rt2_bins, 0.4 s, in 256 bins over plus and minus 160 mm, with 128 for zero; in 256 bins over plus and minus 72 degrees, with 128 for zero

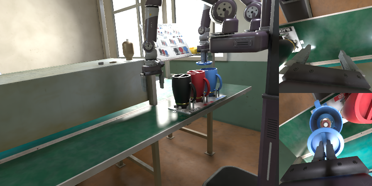R 396 -189 1005, -1 0 -100, 25 97 0, 11. L 345 388 945, 0 0 -100, 34 94 0, 94. Base. Camera -418 1100 1197, 75 -61 -25, -64 -76 -9

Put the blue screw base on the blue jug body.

0 132 139 124 128 128 135 254 128 128 128 128 128 128 1 128 128 128
